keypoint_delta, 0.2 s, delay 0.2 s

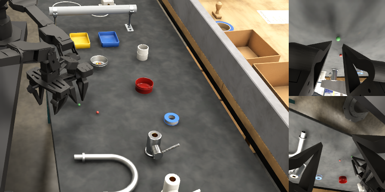R -219 846 1020, 0 100 1, -80 0 61, 66. L -145 945 1191, 27 91 -30, 75 0 66, 24. Camera 977, 6 61 79, 100 -9 0

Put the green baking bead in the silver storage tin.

R500500500496500503504500497 L500511500500499500500499500
